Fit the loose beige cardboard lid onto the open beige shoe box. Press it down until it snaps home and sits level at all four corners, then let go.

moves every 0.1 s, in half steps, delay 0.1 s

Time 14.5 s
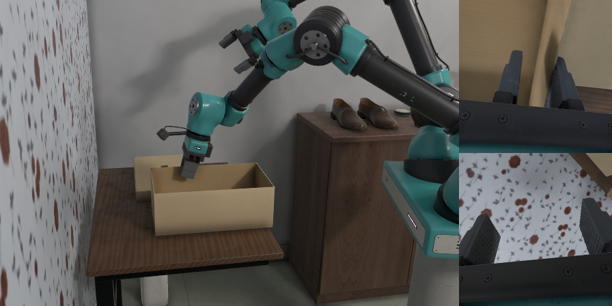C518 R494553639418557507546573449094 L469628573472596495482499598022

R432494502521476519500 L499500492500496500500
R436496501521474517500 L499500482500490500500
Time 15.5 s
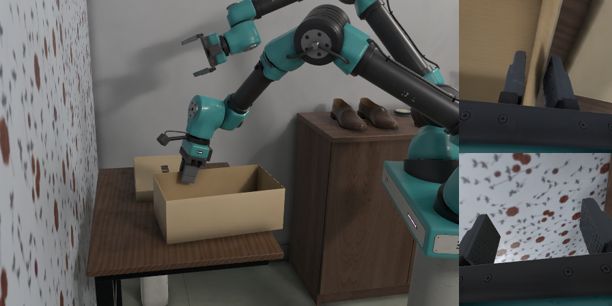C518 R463555635408533479533594503094 L470627565473596492469499595033

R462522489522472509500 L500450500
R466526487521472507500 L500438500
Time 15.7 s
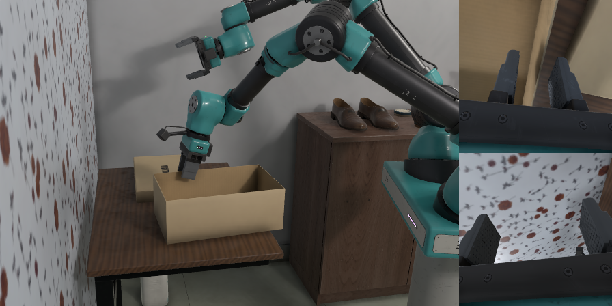C518 R459558634409532472529595514094 L470622565473596492469499595036

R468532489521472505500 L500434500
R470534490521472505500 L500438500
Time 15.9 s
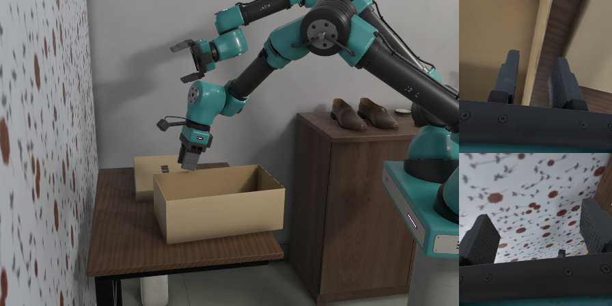C518 R455561633412533465525594525094 L470614565473596492469499595036

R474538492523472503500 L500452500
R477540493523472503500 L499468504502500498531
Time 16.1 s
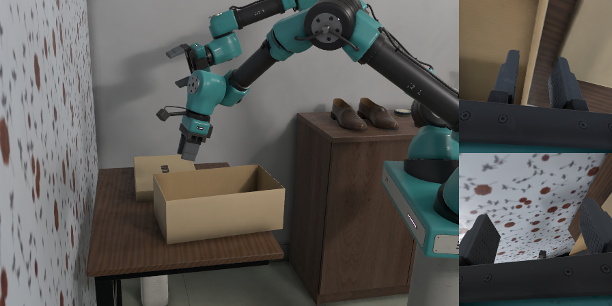C518 R452565632416535459521591535094 L470609565473596492469499595036

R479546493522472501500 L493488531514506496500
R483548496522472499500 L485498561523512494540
